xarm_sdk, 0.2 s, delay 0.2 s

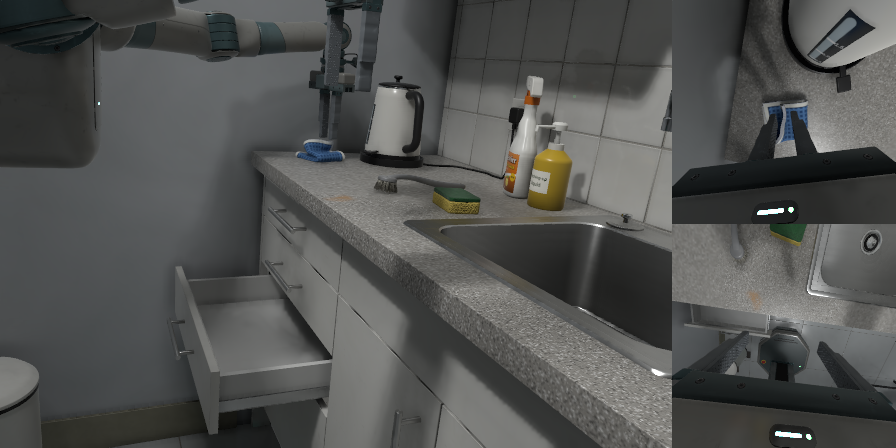R 518 69 1141, 0 0 -100, 0 -100 0, 128. L 712 628 981, 2 1 -100, 42 -91 0, 26. Camera 137 -838 1168, 38 89 -27, 93 -37 9
right.set_servo_cartesian([517.6, 69.1, 1141.4, 179.9, 0.2, 0.1])
right.set_gripper_position(850)
left.set_servo_cartesian([711.8, 627.6, 980.9, 179.9, -1.0, 24.8])
left.set_gripper_position(171)

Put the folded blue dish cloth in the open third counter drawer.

right.set_servo_cartesian([517.4, 69.0, 1141.6, 180.0, 0.1, 0.1])
left.set_servo_cartesian([718.4, 628.0, 1007.3, 179.9, -2.7, 24.8])
